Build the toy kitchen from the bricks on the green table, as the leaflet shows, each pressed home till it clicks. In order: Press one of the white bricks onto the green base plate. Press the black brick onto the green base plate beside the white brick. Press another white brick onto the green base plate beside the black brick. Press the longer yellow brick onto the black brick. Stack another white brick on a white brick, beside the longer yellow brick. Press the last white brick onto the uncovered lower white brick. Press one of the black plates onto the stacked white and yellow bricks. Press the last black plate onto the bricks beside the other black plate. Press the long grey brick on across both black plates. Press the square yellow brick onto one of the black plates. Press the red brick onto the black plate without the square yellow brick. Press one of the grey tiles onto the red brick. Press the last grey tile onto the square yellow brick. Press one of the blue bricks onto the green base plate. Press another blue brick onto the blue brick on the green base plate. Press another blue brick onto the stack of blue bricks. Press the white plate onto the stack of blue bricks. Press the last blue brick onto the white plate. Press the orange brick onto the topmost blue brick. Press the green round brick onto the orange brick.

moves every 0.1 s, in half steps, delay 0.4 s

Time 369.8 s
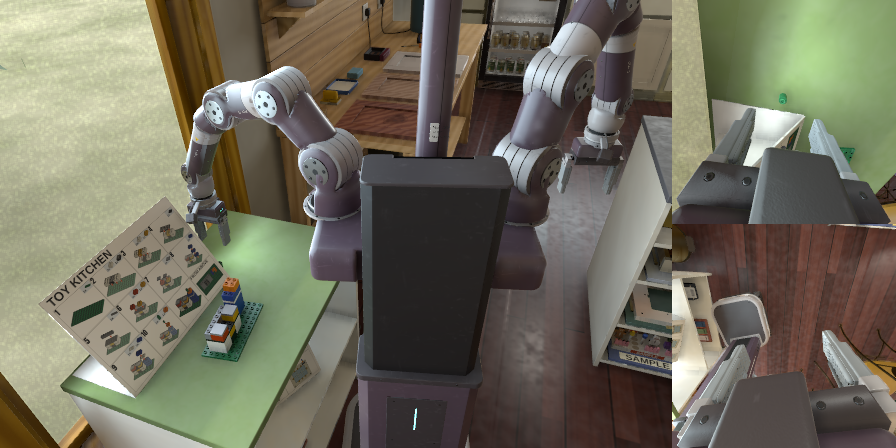C536 R641660492500600500599500488094e612544471 L397708520499600500593500464085e433595496

hold
L507512508
L511530516501500498500
L504554511
L498572499500500500460
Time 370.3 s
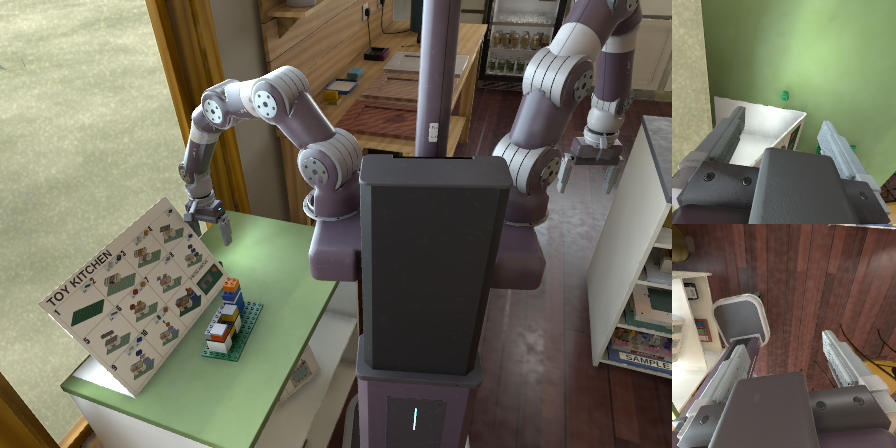C536 R641660492501600500599499488094e612544471 L397708520500600500593500464094e433595496

L496564489502500501460
L495544484502500501460
L497520488502500501475
hold
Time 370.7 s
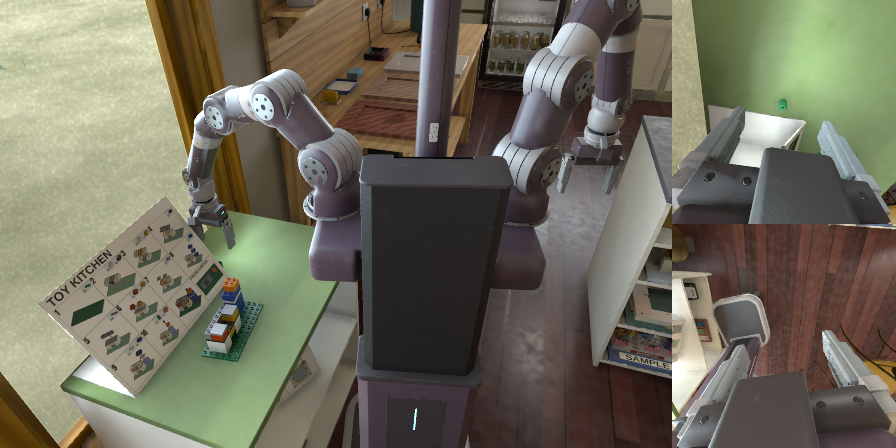C536 R641660492500600500599500488094e612544471 L398715522501600500593499464094e432601498

L501498498
hold
hold
hold
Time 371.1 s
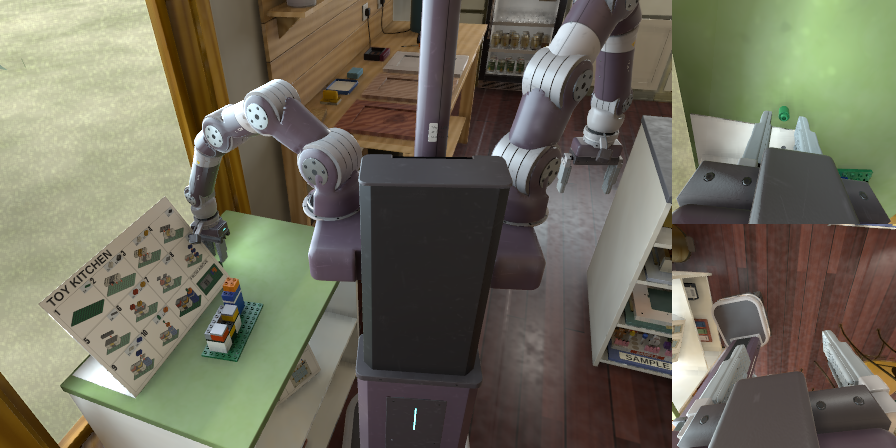C536 R641660492501600500599499488094e612544471 L397725519501600500593499464030e430610498

L506478505
L513454510497500500500
L512432507
L508422503500500500540
L496438495501500498540
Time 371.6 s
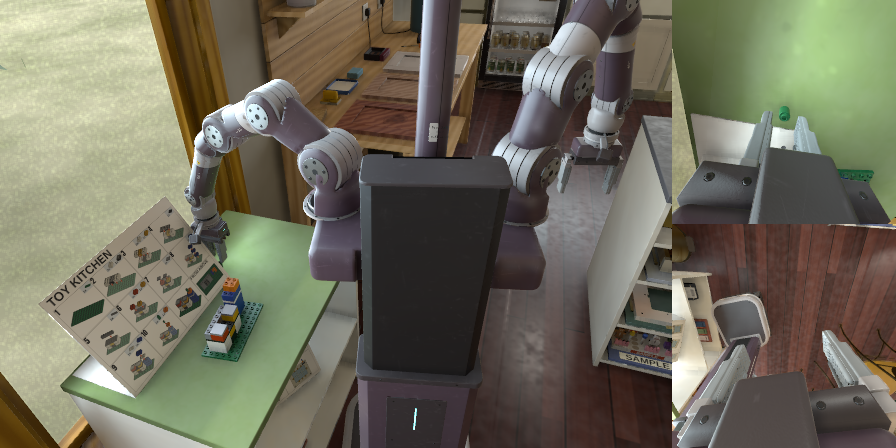C536 R641660492501600500599499488094e612544471 L397725520500600500593500464030e431609498

L488466486501500498540
L488484489501500498534
hold
hold
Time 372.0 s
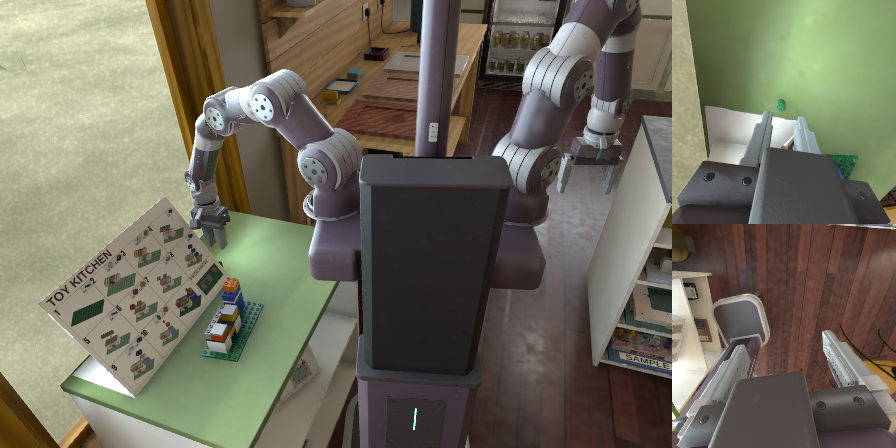C536 R641660492501600500599499488094e612544471 L399710521500600500593500464045e433596497

hold
hold
hold
L507512508499500502500
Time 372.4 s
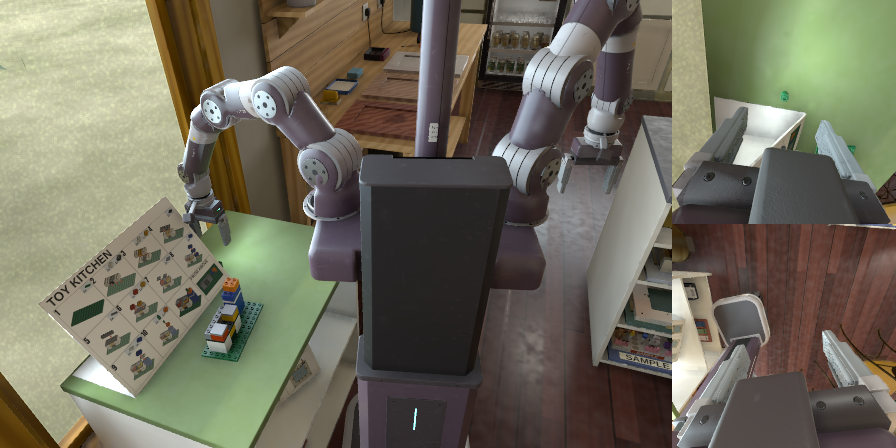C536 R641660492501600500599499488094e612544471 L397708520501600500593500464094e433595496

L508528516
L503554510
L497572498500500500460
L496564489500500500460
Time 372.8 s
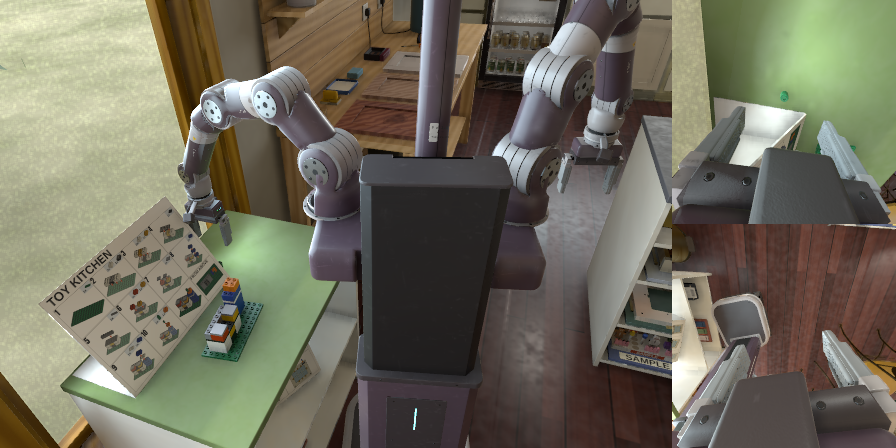C536 R641660492501600500599499488094e612544471 L398709520500600500593500464094e433596497

L496544485502500501460
L497520488502500501475
hold
hold
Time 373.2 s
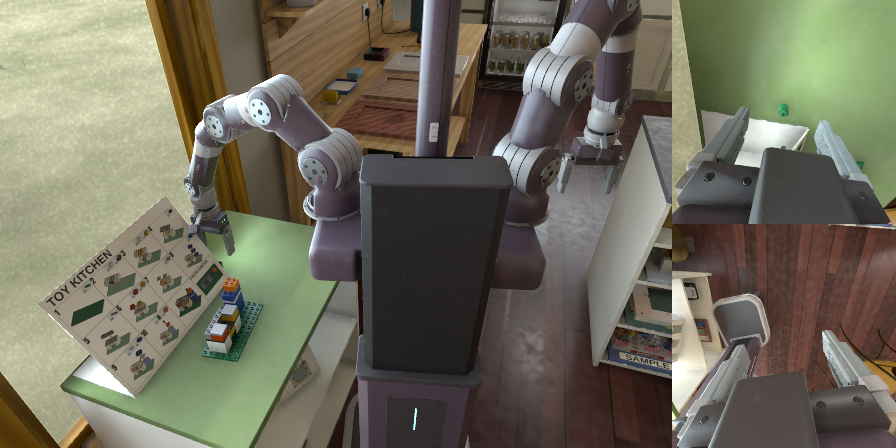C536 R641660492500600500599500488094e612544471 L398722521501600499593499464055e431608499

hold
hold
hold
L508480503
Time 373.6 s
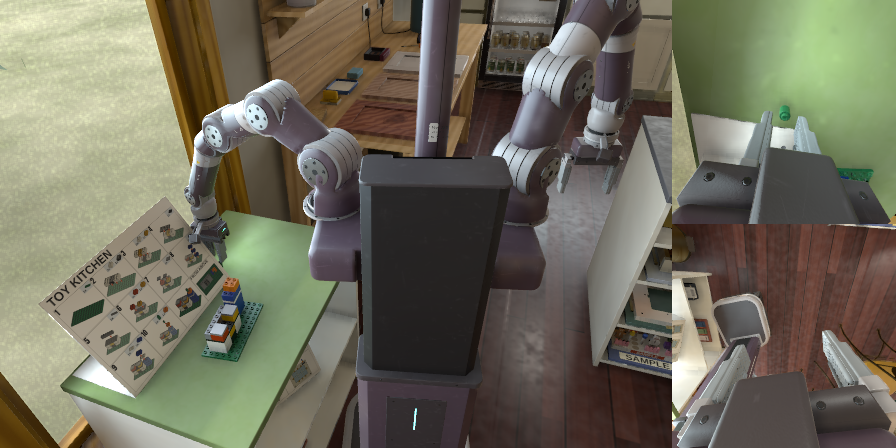C536 R641660492501600500599500488094e612544471 L397725519500600499593500464030e430610498

L513456510
L513432510
L508422503500500500540
L496438495500500500540
L488464486500500500540
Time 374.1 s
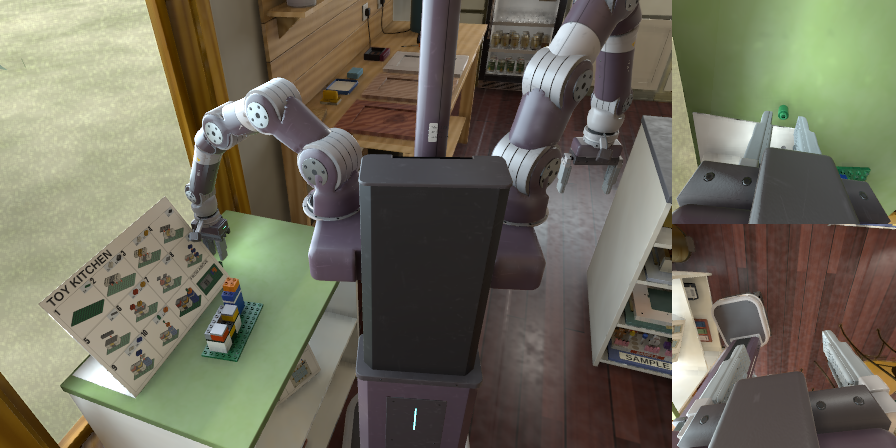C536 R641660492501600500599499488094e612544471 L398721521500600500593500464030e431606498

L490486487498500499531
hold
hold
L500498500
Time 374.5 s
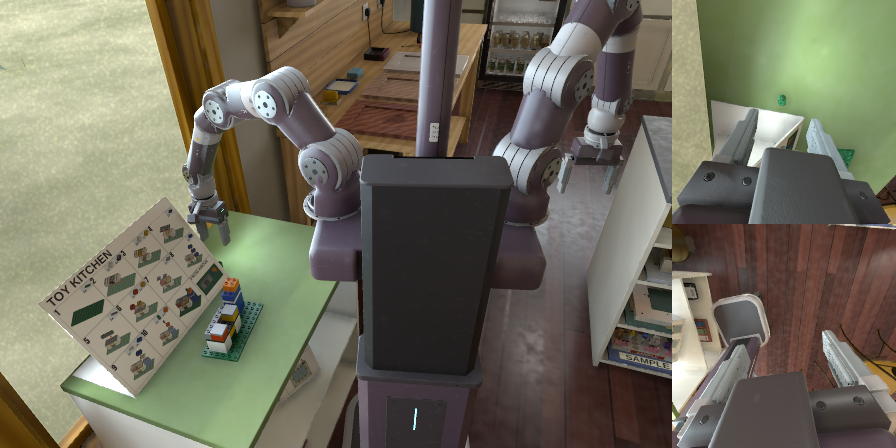C536 R641660492500600500599500488094e612544471 L398708520499600500593501464072e433595497

hold
hold
L506510509
L510528517503500500500
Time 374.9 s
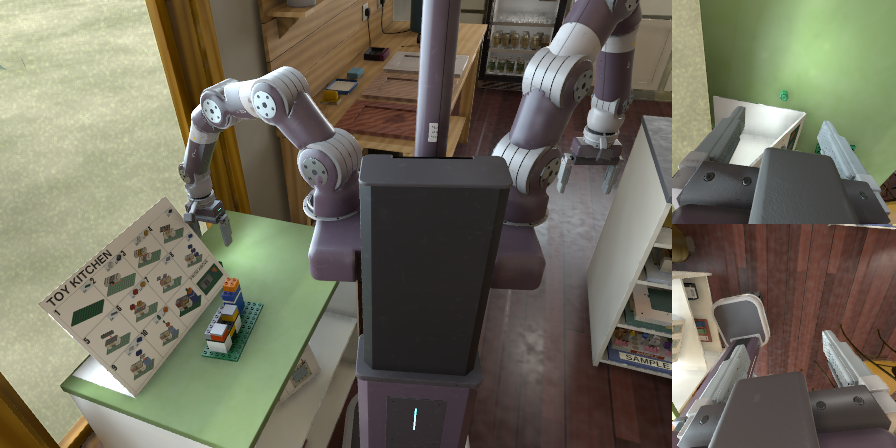C536 R641660492501600500599499488094e612544471 L397708519500600499593500464094e433595496

L506554509
L500572500500502500460
L496566489500502500460
L495544484502500501460
L497520488502498501469
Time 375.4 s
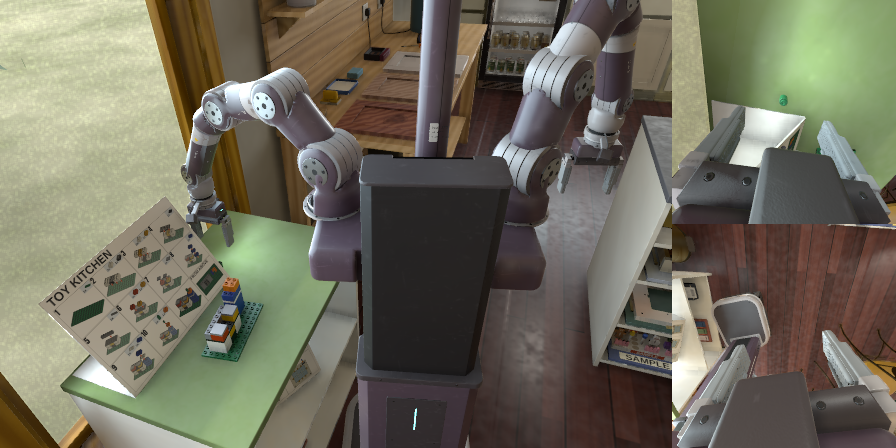C536 R641660492500600500599500488094e612544471 L398712522500600500593500464094e432601498

L499504494
hold
hold
hold
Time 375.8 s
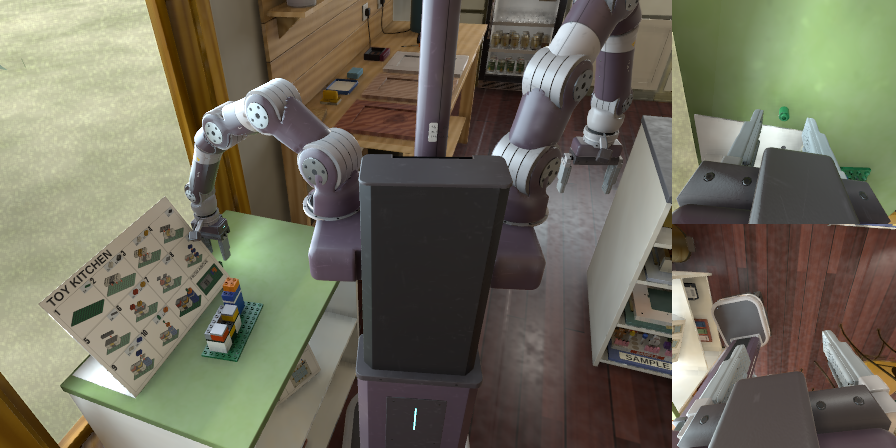C536 R641660492501600500599499488094e612544471 L397724520501600500593499464052e430609498

hold
Re498500499 L508478503e513484500
L514456508
L511432508
L506422505500500500540
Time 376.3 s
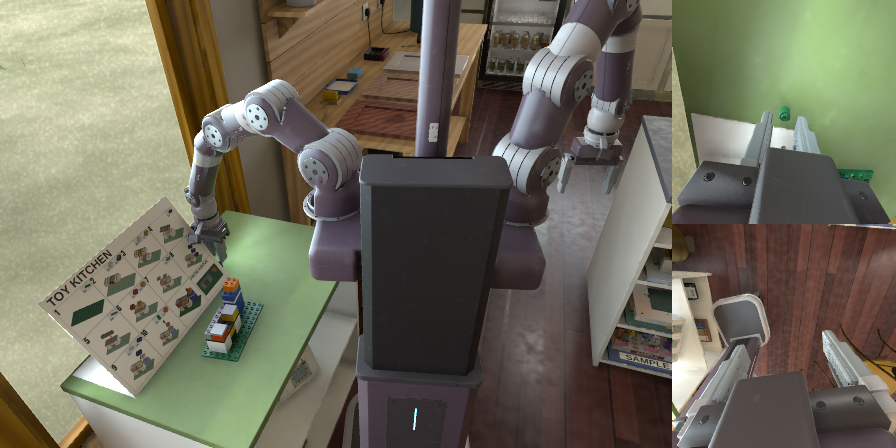C536 R641660492501600500599499488094e612544471 L397725520500600500593500464030e430610498

L496438495500502500540
L488464486498502499540
L488484489498500499524
hold
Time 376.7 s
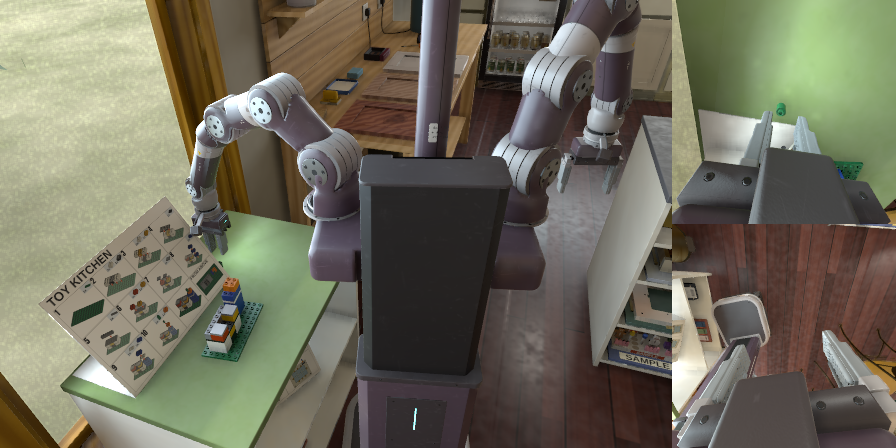C536 R641660492501600500599499488094e612544471 L399714521500600500593500464031e434599497

hold
hold
L508508509
L512524514
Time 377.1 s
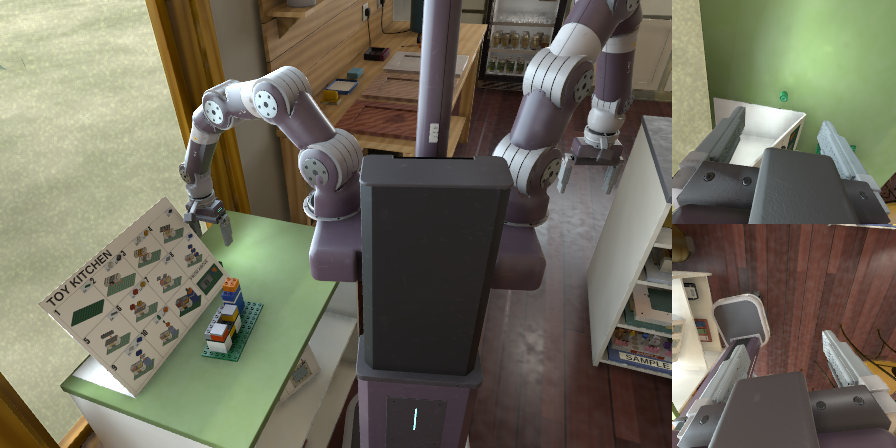C536 R641660492501600500599499488094e612544471 L397708519500600500593500464094e433596496

L506552505
L498574496502500501460
L493568490502498501460
L494546488502498501460
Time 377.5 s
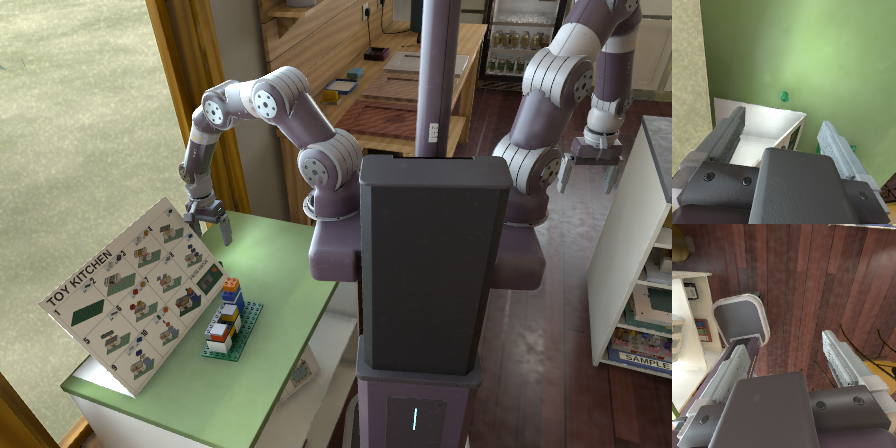C536 R641660492501600500599500488094e612544471 L398709521500600499593500464094e433598497

L496522492502500501476
hold
L501498498500500500500
hold
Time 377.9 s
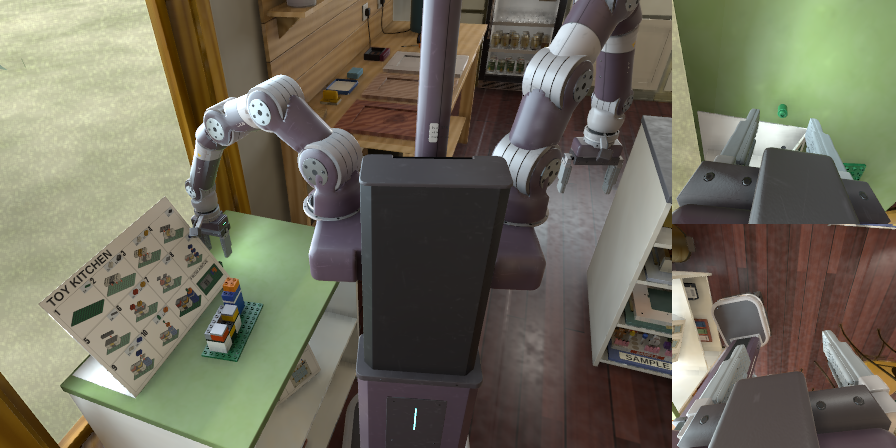C536 R641660492500600500599500488094e612544471 L398722520500600500593500464054e431608498

hold
hold
L508478503
L514456508
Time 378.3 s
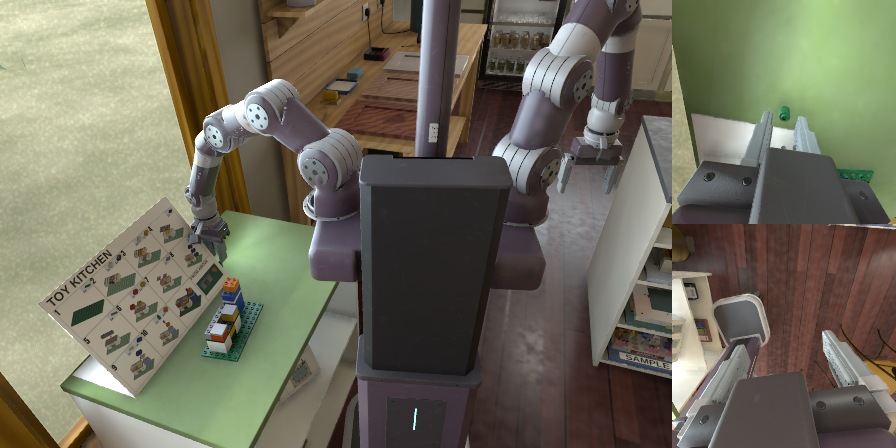C536 R641660492501600500599500488094e612544471 L397725520500600500593500464030e430611498

L511432508
L506422505500500500540
L496438495500500500540
L488464486500500500540
L488484489500500497524
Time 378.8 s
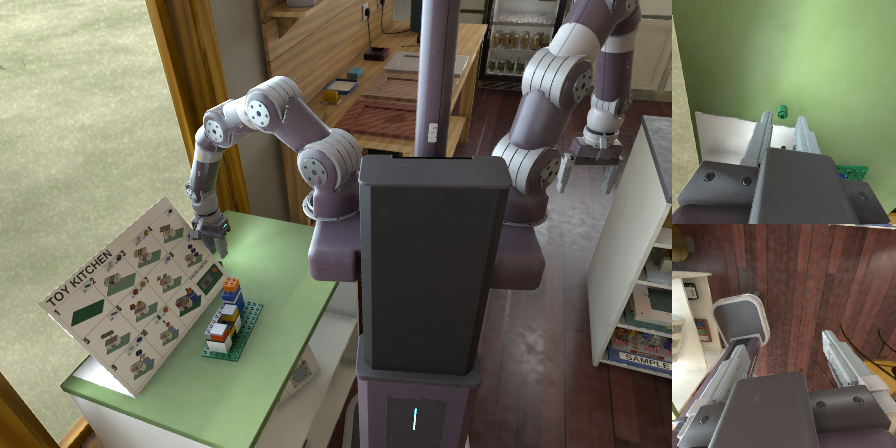C536 R641660492501600500599499488094e612544471 L399719521500600500593500464030e433602498

hold
L498498499500500500500
hold
L503500500
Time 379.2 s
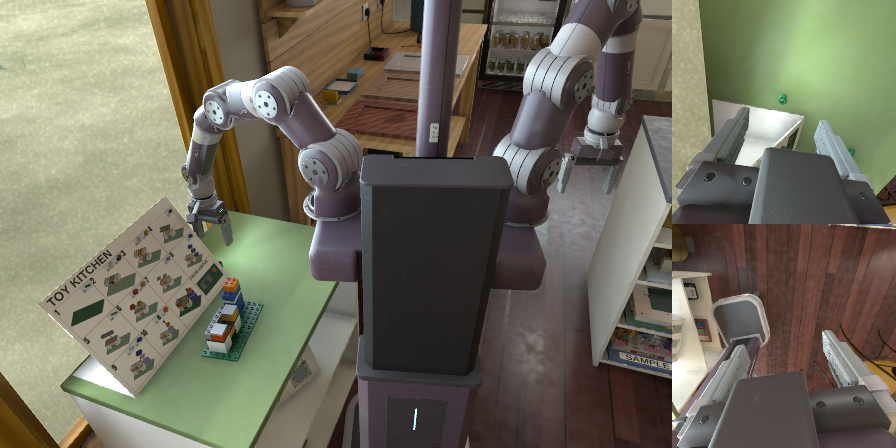C536 R641660492500600500599500488094e612544471 L398708520500600500593500464094e433595496

L508512506
L512530511
L504554508
L497572500499502502460
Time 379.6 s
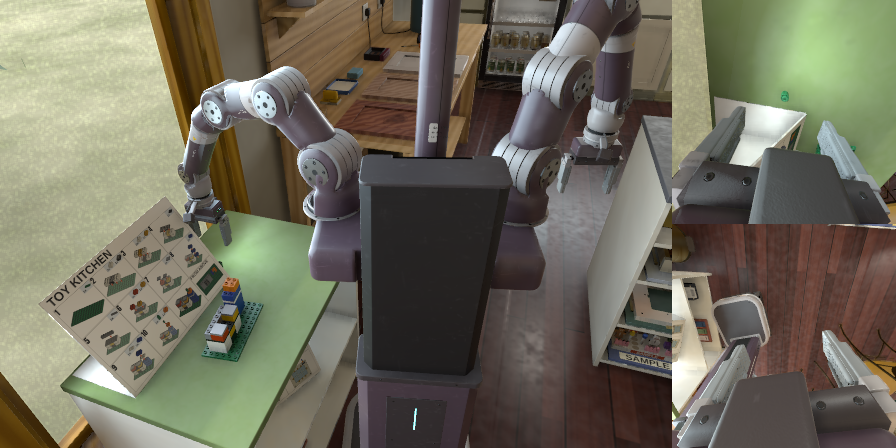C536 R641660492501600500599499488094e612544471 L397708520500600500593500464094e433595496

L494564491499502502460
L492542487502500501460
L496520489502500501466
hold
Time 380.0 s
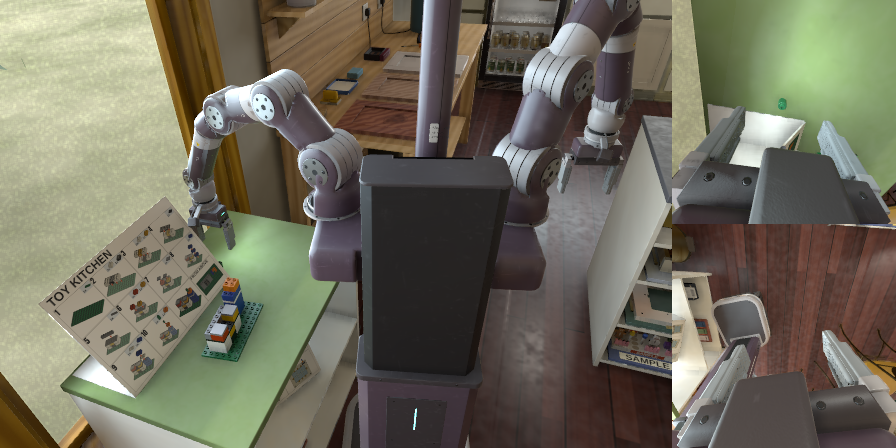C536 R641660492500600500599500488094e612544471 L398717521500600500593500464094e432605499

hold
hold
hold
hold
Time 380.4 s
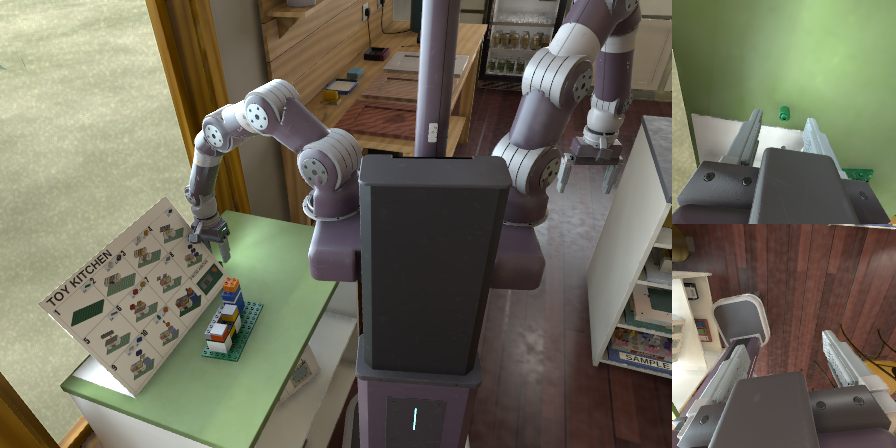C536 R641660492501600500599499488094e612544471 L397725519500600500593500464031e430610498

L508478503
L514456508
L514434505
L507424500501500498540
L495438494501500498540
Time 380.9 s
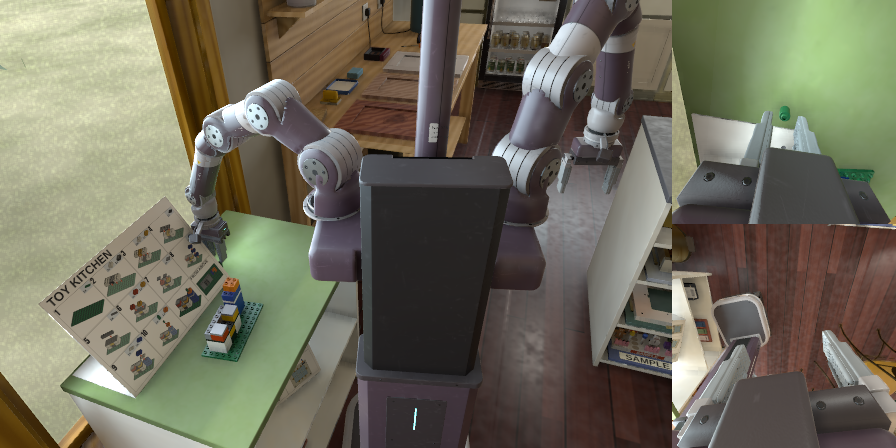C536 R641660492501600500599499488094e612544471 L397725520500600500593500464029e430610498

L486462489500500500540
L489484492498500499525
hold
hold
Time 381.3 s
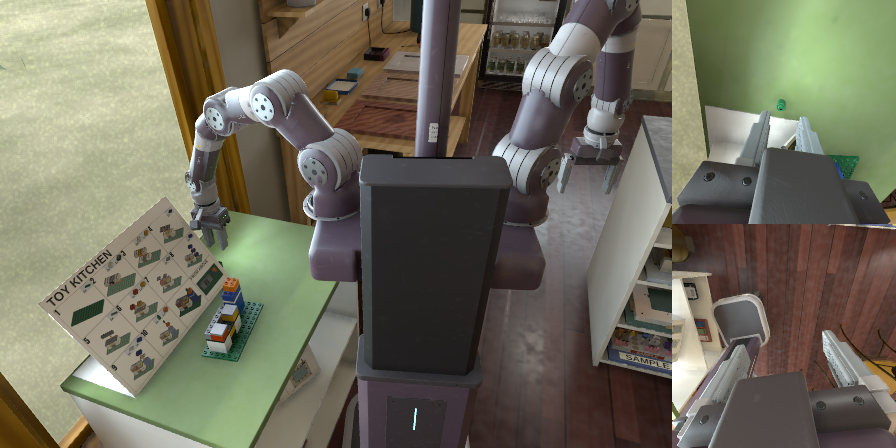C536 R641660492501600500599499488094e612544471 L399711521500600500593501464066e433596497

hold
L510510507
L514526511
L506552505
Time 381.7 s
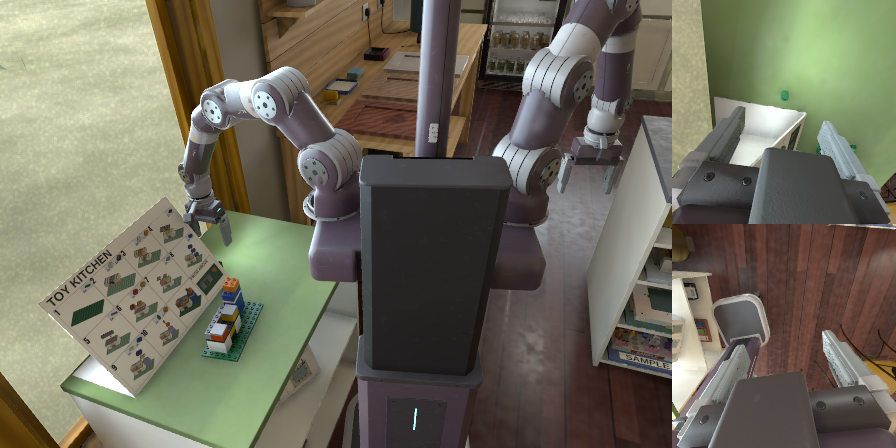C536 R641660492501600500599499488094e612544471 L397708519500600500593500464094e433595496

L497572498500500500460
L493566492502500501460
L493546490502500501460
L496522492502498501476
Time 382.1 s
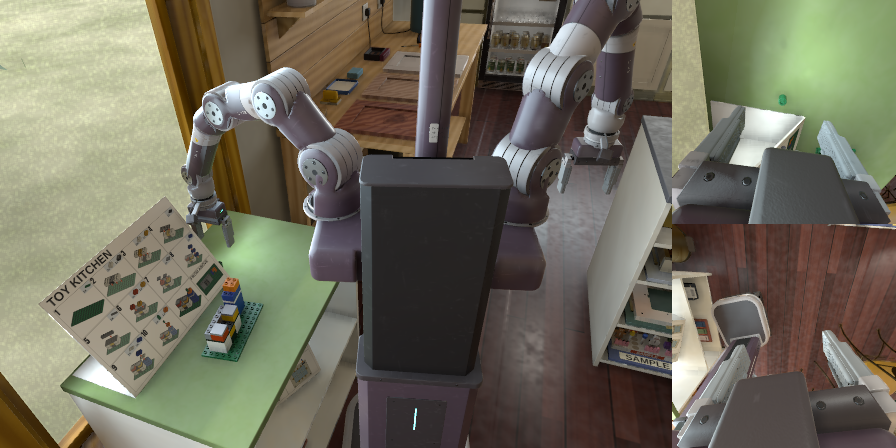C536 R641660492500600500599500488094e612544471 L399711521500600500593500464094e433598498

hold
hold
L501498498
L501494498
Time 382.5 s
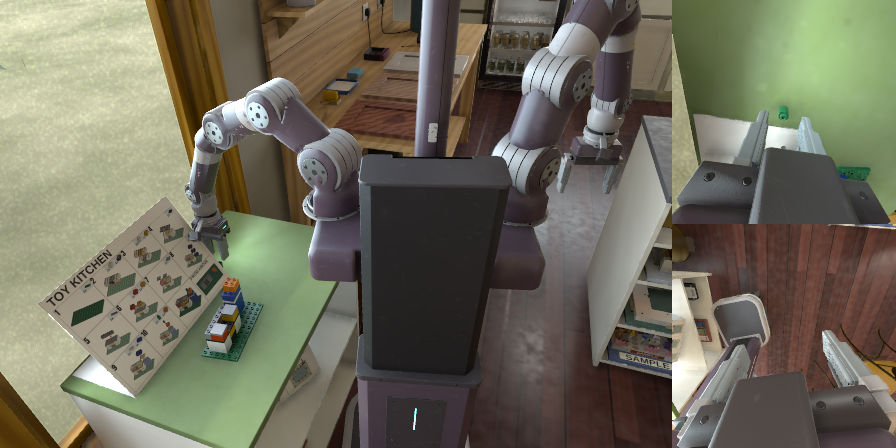C536 R641660492501600500599499488094e612544471 L397725520500600500593499464030e430610498

L505476504
L508456509
L508434509e520452497
Re500498500 L505424504498500499540e519442494
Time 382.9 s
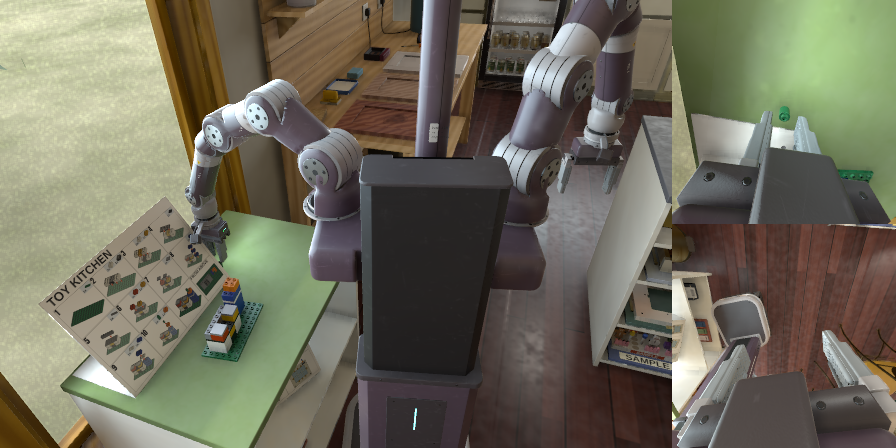C536 R641660492500600500599500488094e612544471 L397725520500600500593500464030e430610498

L498440493498502499540
L494466485500502500540
L493484490500500500525
hold
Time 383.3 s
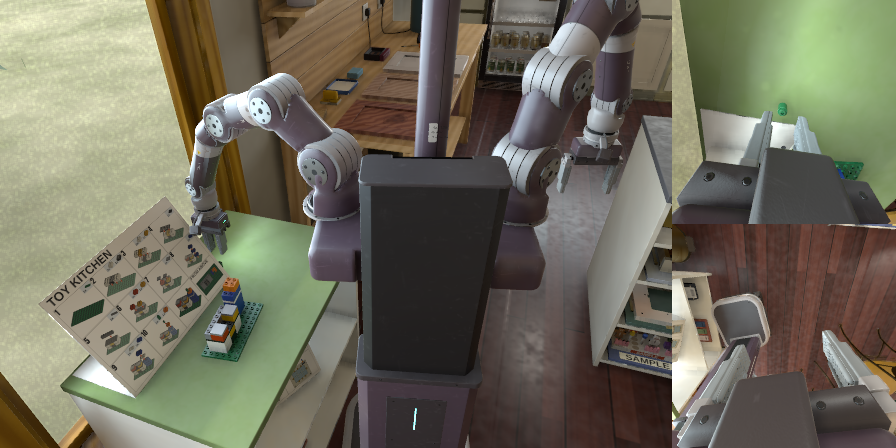C536 R641660492501600500599499488094e612544471 L398716521500600500594501465030e433603498

L498498499
hold
hold
hold
